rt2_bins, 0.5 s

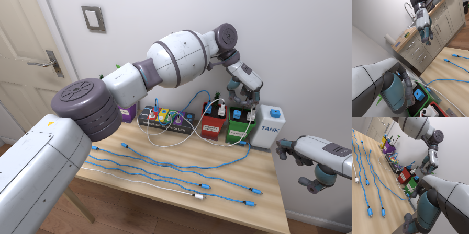R 672 -291 170, 24 0 -97, 79 59 20, 33, tips 24 21 138, 24 95 139, 9 54 93. L 905 -150 209, 14 -9 -99, 26 97 -5, 0, tips 24 -46 132, 29 -65 134, 9 -56 77. Base. Camera 334 -27 578, 74 18 -65, 25 -97 2

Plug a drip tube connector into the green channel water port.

0 133 208 138 151 142 122 224 128 136 127 129 120 127 128 128 128 73 162 173 127 131 157 227 128 135 129 127 118 129 128 128 138 128 128 128
